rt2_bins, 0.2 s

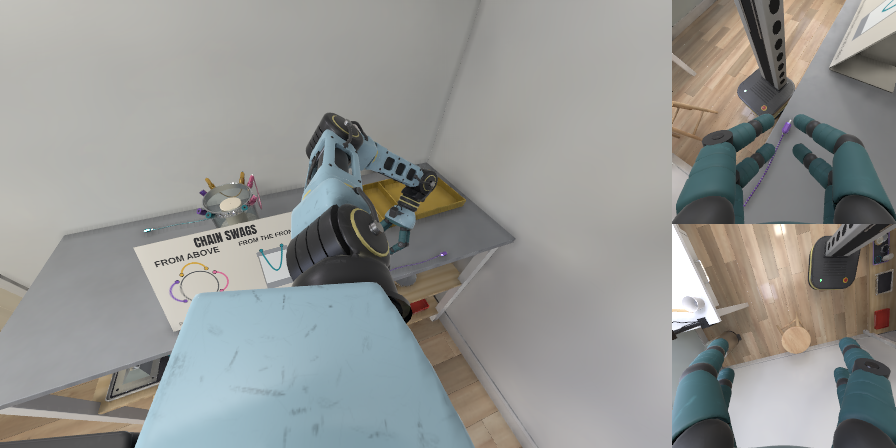R 329 -486 514, 0 0 -100, 0 100 0, 112, tips 19 -66 131, 19 66 131, -19 66 131, -19 -66 131. L 236 489 128, -44 -46 -77, -68 73 -5, 19, tips 19 17 131, 19 -18 131, -19 -18 131, -19 18 131. Base. Head 86 46. Camera 57 81 670, 5 69 -72, 100 -7 0

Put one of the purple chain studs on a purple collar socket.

0 128 128 128 128 128 128 0 128 128 128 128 128 128 128 128 128 128 128 128 119 121 119 124 145 98 212 128 128 128 128 128 128 128 128 128 128 128 128 128 128 128 128 128
